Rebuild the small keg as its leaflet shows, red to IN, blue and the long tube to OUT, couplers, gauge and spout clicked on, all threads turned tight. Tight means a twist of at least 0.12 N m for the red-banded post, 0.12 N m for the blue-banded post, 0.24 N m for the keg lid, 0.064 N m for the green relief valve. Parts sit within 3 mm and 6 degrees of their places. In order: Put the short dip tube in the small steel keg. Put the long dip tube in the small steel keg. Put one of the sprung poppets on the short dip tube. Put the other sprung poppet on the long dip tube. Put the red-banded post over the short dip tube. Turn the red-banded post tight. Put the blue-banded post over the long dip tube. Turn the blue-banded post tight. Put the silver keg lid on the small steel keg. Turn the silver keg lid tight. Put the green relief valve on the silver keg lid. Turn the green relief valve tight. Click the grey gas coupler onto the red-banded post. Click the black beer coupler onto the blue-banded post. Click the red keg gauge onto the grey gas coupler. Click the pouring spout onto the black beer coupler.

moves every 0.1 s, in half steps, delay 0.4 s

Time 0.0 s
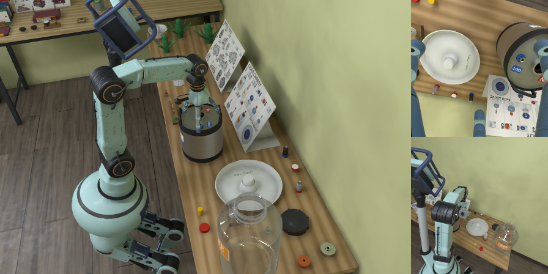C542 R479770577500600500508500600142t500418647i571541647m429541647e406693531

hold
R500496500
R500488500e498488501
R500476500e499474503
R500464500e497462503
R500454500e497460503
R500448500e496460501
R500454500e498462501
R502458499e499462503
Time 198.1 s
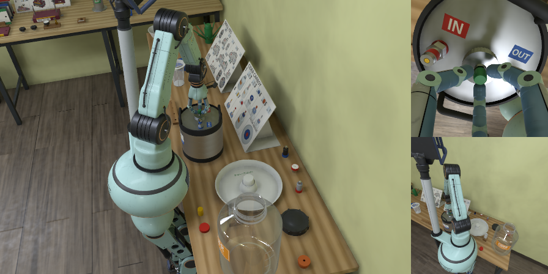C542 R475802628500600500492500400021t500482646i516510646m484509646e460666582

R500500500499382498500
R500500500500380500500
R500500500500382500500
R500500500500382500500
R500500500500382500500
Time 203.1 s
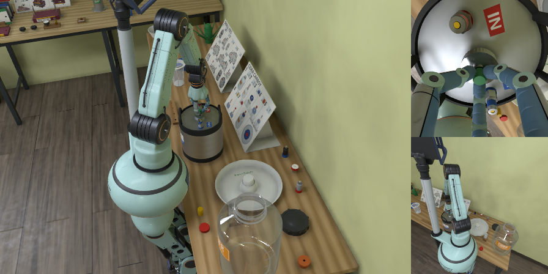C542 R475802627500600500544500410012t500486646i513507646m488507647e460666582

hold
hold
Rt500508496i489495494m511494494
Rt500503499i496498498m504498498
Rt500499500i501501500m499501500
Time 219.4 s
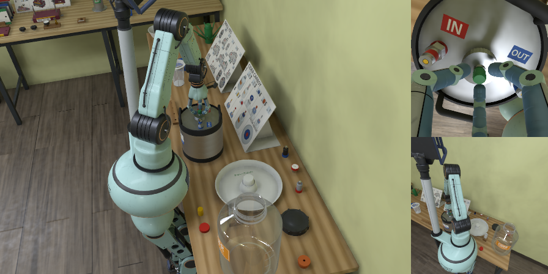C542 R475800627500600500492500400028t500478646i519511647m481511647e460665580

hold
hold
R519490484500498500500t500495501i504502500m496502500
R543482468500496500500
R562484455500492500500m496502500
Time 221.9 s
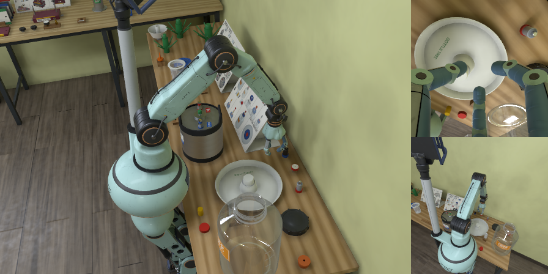C542 R562815562499600500543501410038t500473647i523513647m477513647e507686550

R532514477
R520508486499496498500
R510504492
hold
hold
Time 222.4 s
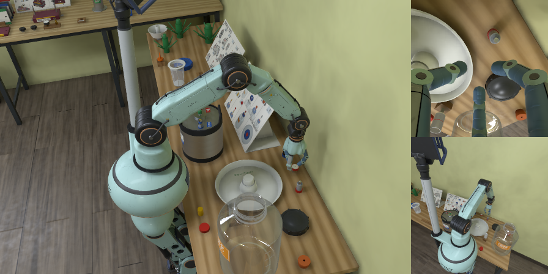C542 R577821551499600500552500414038t500473647i523513647m477513647e516697544

hold
R510518503
R519538504
R524554506
R526560505
R521560505
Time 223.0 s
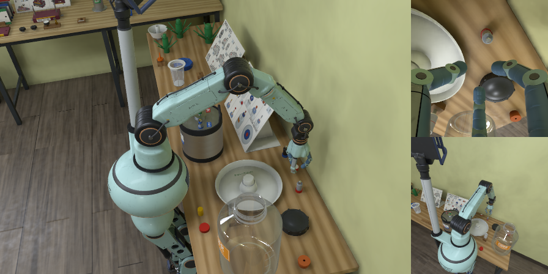C542 R580823549500600500553500415038t500473647i523513647m477513647e517699544

R517554504
R510540503
R504530500
R500518500
R500508500
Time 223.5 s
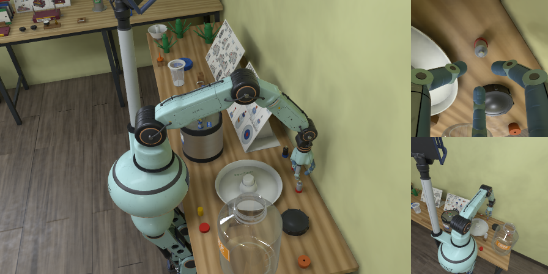C542 R585837550500600500553500415038t500473647i523513647m477513647e524714545

hold
hold
hold
R500504504
R501512508
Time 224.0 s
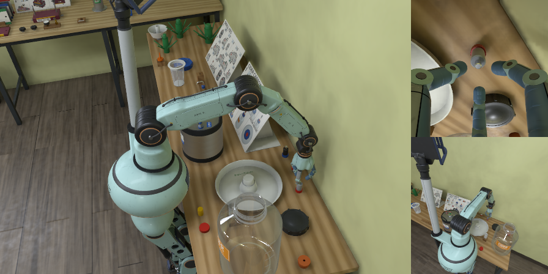C542 R586843551500600500553500415038t500473647i523513647m477513647e525718545

R500526506
R499538503
R500544500
R500544500
R500534500
R500522500
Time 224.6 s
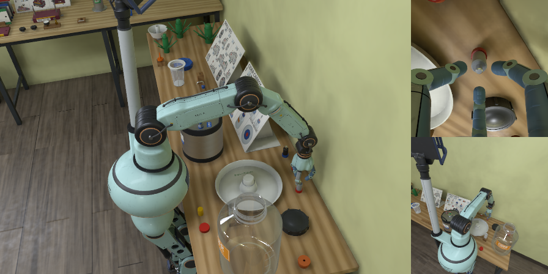C542 R586847552500600500553500415038t500473647i523513647m477513647e526722546

R500514500
R502506499
hold
R500502500
Rt500506500i495497500m505497500
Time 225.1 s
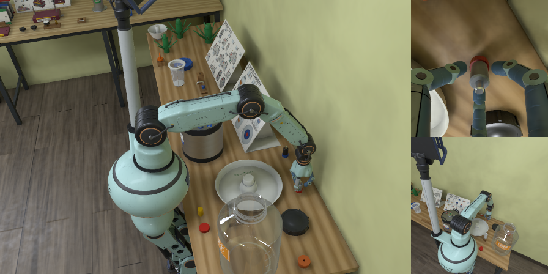C542 R586856552500600500553500415038t500473647i523513647m477513647e527729546

hold
Rt500506500i495497500
Rt500506500i495497500m505497500
Rt500505500i495497500m505497500
Rt500506500i495497500m505497500
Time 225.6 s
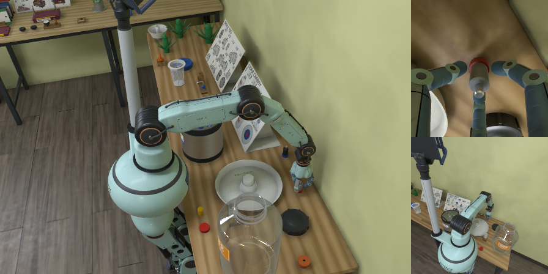C542 R586857552500600500553500415033t500475647i521512647m478512647e527729546

Rt500503499i496498498m504498498
R500500500t500508496i490494494m510494494
Rt500513493i484491490m516491490
Rt500514493i483490490m517490490
hold
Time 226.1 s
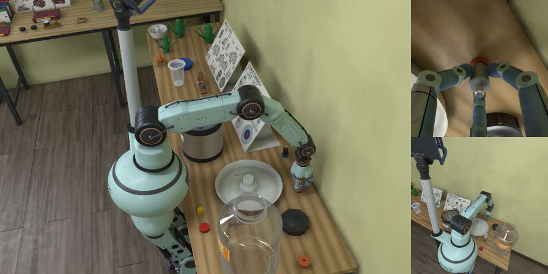C542 R586857552500600500553500415022t500481648i516509648m483510648e527729546

Rt500511495i486492493m514492493
Rt500509496i488493494m512493494
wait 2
R500492500
R498482501
R491462505
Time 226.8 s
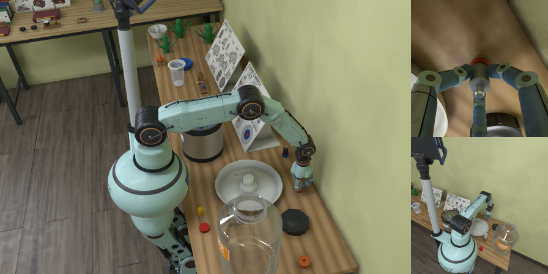C542 R586857552500600500553500415020t500482647i515509647m483509646e527729546

R484442513
R470428527i487493493m513493493
R453420540501498502500t500510495i486492493m514493493
R438422550501478502500t500512494i485491492m515492492
R427426561500456500500t500513494i483490491m517491491
R420430565499448503500
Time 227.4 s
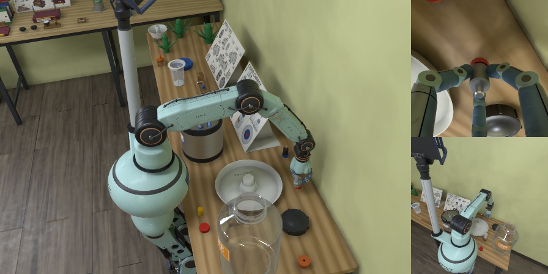C542 R582845555501600500553500415020t500482647i515509647m483509646e524717548

R415432569499446503500
R412436571501444502500
R414440570501444502500
R414440572499444503500
R414440572499444503500
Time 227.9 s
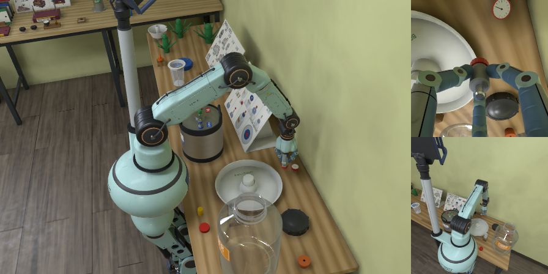C542 R565826569501600500576499435020t500483646i515509647m483509646e511692557

R414440572501444502500
R415440569501446502500
R414438570499444503500
R412440573499444503500
R411442575501444502500
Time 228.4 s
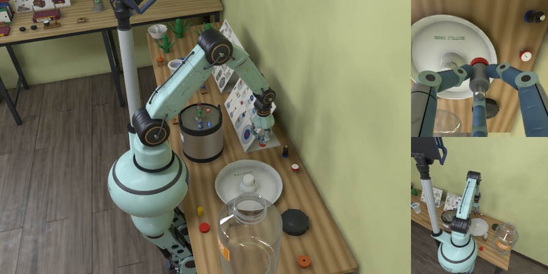C542 R542809589501600500598499482020t500483646i515509647m483509646e492675565

R411446575501444502500
R411450575501444502500
R408454577501444502500
R406462578499444503500
R405468580499444503500
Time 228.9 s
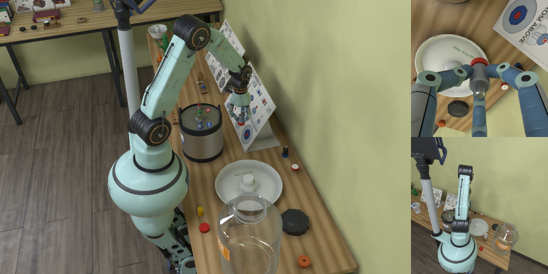C542 R516792610501600500592499538020t500483646i515509647m483509646e474664568

R403476583501444502500
R405486582501446502500
R418500571501452502500
R434510556501460502500
R457520538501470502500
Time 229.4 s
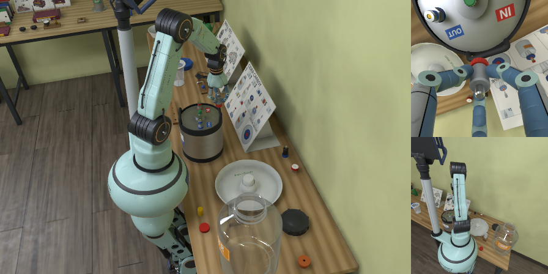C542 R493782629501600500565500576020t500483646i515509647m483509646e461661572

R475524523501480502500t500510495i485492492m514492492
R487520511t500509496i487493493m513493494
R497512503i488494494m512493494
Rt500509496
hold
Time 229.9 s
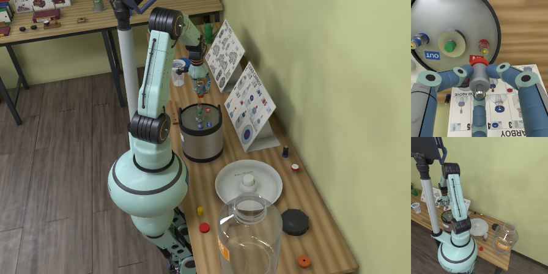C542 R476784644501600499533500594020t500483646i515509647m483509646e456664581

hold
R500514500
R500528500500498500500
R500528500
R500520500
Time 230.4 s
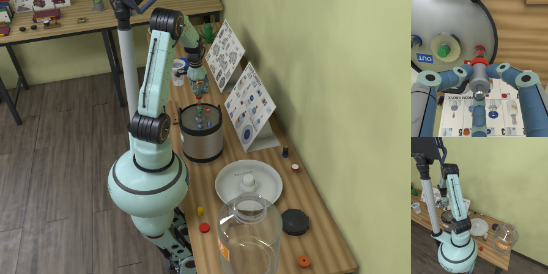C542 R475787645500600500531500595020t500482646i515509647m483509647e457665582

R499512498
R500510500
R500510500
R500510500
hold
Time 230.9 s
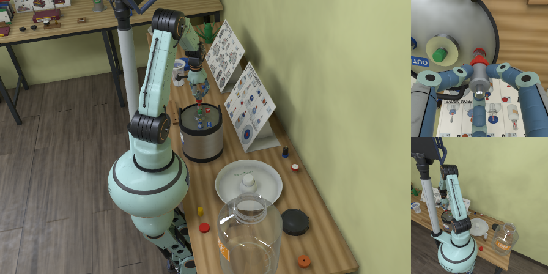C542 R475793645500600500530500595020t500482646i515509647m483509647e458667585

hold
hold
R500508500t500513494i483490490m518491491
R500516500t500514493i481489489m520490489
R500520500t500515493i481489488
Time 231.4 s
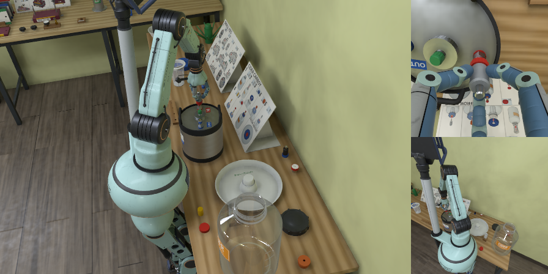C542 R474794645500600500530500595020t500482646i515509647m483509647e458668587

R502518499
R502518499
R500516500
R500520500t500516492i479488487m522488487
R500524500t500518490i476486485m524487485
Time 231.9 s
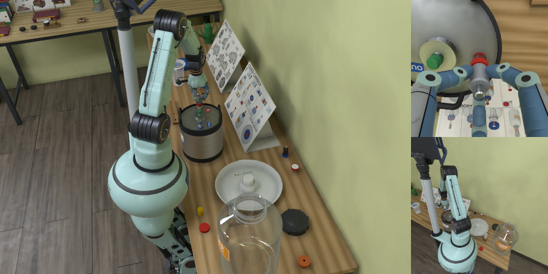C542 R475798644500600500530500595019t500483646i515509646m484509646e459670589

Rt500520489i474485483m526485483
hold
hold
R502512499
R502502499
R502498499
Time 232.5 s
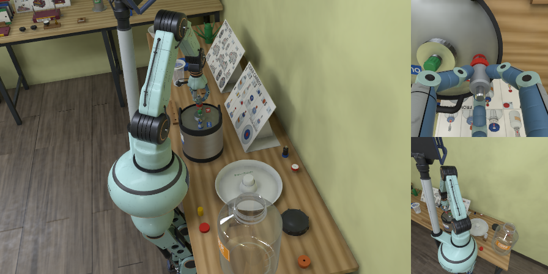C542 R474799644500600500530500595019t500483645i515509646m484509646e459670589

R502494499
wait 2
R500498500
R500500500t500515493i479488488m520488489
Rt500505498i493496497m507496497
Rt500499500i501500500m499501500
R502502499t500497500i503502500m498502500
Rt500495500i504502500m496502500
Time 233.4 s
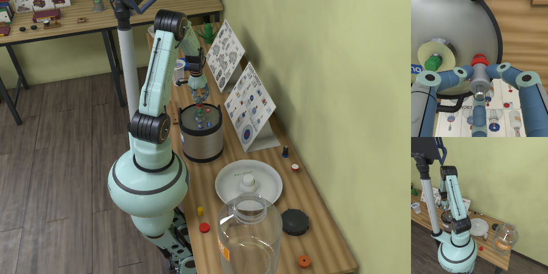C542 R474799645500600500530500595020t500483646i516509646m484509646e459670589

Rt500492500i507504500m493504500
Ri506504500m495503500
Ri504502500
R500498500i501501500
R500490500
R500480500
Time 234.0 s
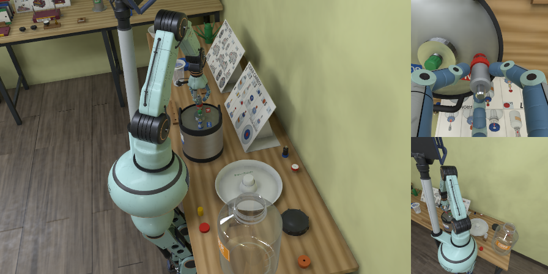C542 R475799644500600500530500595037t500474646i523513647m477513646e459670589

R498458501
R498440501
R499448498
R499468498
R500486500
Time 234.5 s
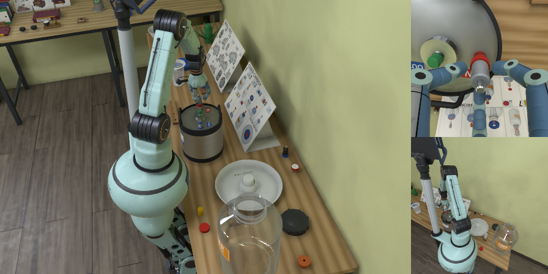C542 R475792645500600500530500595038t500473646i524514647m477514646e458668586

hold
hold
hold
hold
R520486490500498500500
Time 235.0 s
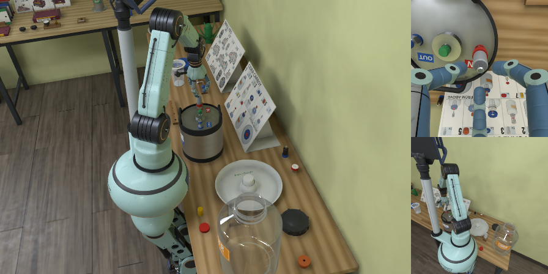C542 R475786644500600500530500595038t500473646i524514647m477514646e456665582

R543474477500496500500
R563484465500492500500
R579504454500486500500
R590520450500482500500
R597528447499478498500
R599534446499478498500
R599536444499478498500
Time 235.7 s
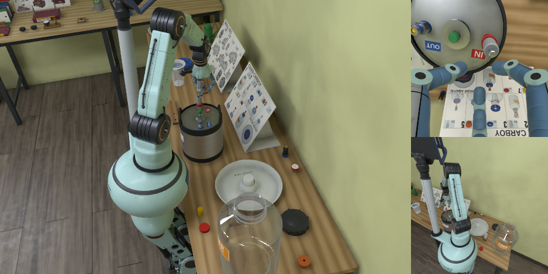C542 R487783637500600500524500597038t500473646i524514647m477514646e461663577

R599538444499478498500
R599538444499478498500
R599540446499478498500
R599540446499478498500
R599540444499478496500
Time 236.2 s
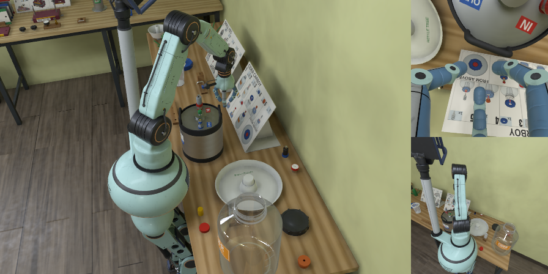C542 R514792622499600500503500600038t500473646i524514647m477514646e475668574

R600540444499478496500
R599540446499478498500
R597542447499478498500
R596546448499478498500
R591556452501478497500
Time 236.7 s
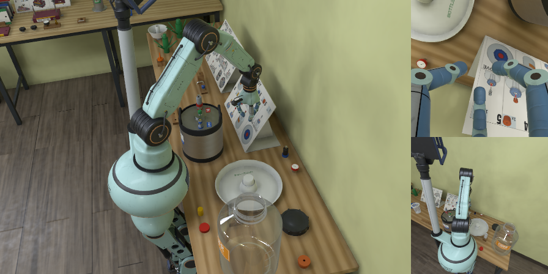C542 R541803607499600500482500598038t500473646i524514647m477514646e491678571

R568580465501478497500
R540600480499478498500
R522598489499480498500
R515582494499484496500
R507560497499490498500
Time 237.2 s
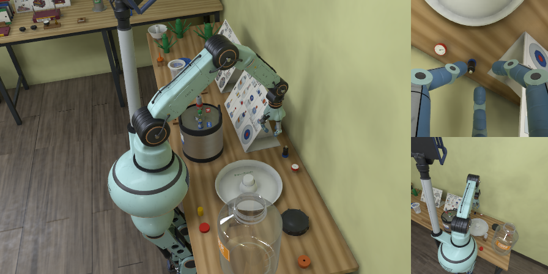C542 R565818594499600501462499593038t500473646i524514647m477514646e508694567

R504540500501494497500
R500526500501496497500
R500514500
hold
hold
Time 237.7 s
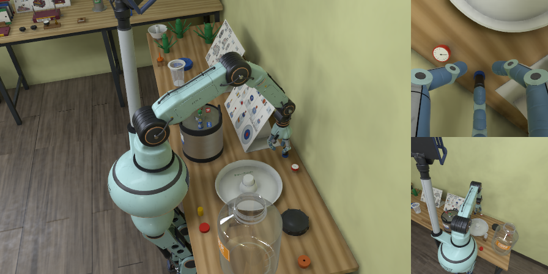C542 R568837592499600500451500587038t500473646i524514647m477514646e516709569

hold
R506500510
R513498523501500497500
R519500531502500493500
R523502536502500489500
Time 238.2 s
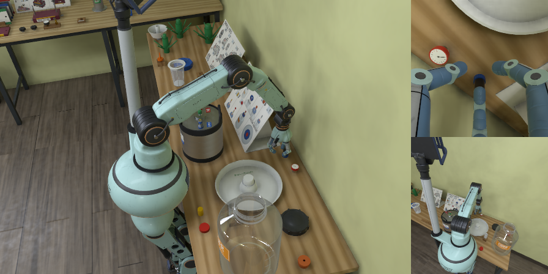C542 R569840592500600500450500586038t500473646i524514647m477514646e516711569

R524506540
R527508543
R526510539
R521510531
R515508522
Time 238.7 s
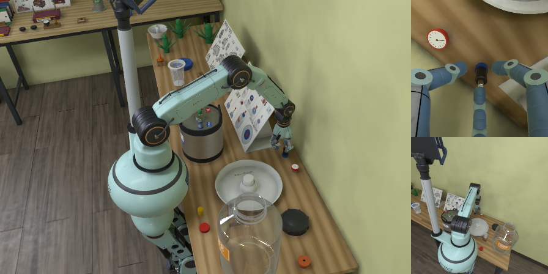C542 R575841601506600501450502586038t500473646i524514647m477514646e516714573

R510506515
R505504509
R504502505
hold
hold
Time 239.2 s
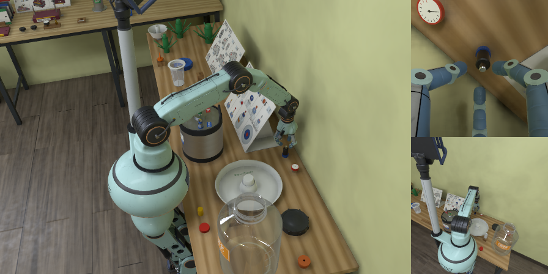C542 R579843608506600501450502586038t500473646i524514647m477514646e517723577

hold
R496504500
R492510501
R494526500
R497540499
R500544500
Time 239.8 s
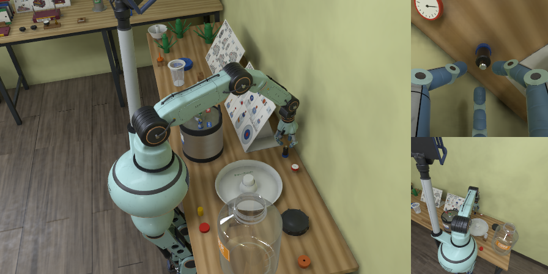C542 R579843608506600501450502586038t500473646i524514647m477514646e517723577

R501542502
R500534500
R500522500
R500512500
R500506500
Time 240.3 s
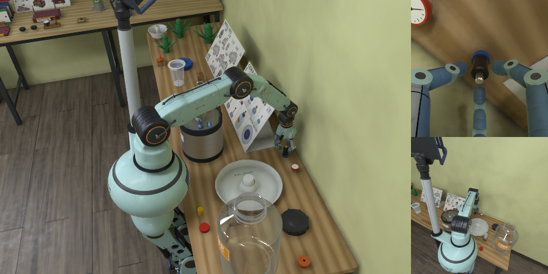C542 R578854609506600501450502586038t500473646i524514647m477514646e518731578

hold
Rt500504500i496498500m504498500
R500500500
Rt500504500i496497500m504498500
Rt500504500i496497500m504497500
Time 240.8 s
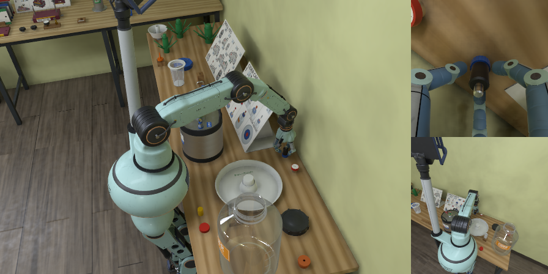C542 R578857609506600501450502586038t500473646i524514647m477514646e518734578

Rt500504500i496497500m504497500
Rt500504500i496498500
Rt500504500i495498500m504498500
Rt500501500i497499499m503499499
Rt500506497i491495495m509495495
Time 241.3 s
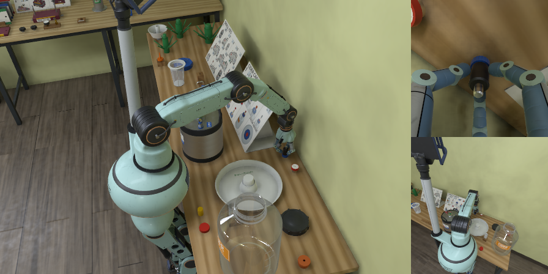C542 R578857609506600501450502586025t500479646i518510647m482510646e518734578

Rt500510495i486491492m515491492
Rt500512494i484491491m516491491
hold
hold
R500494500
R500482500
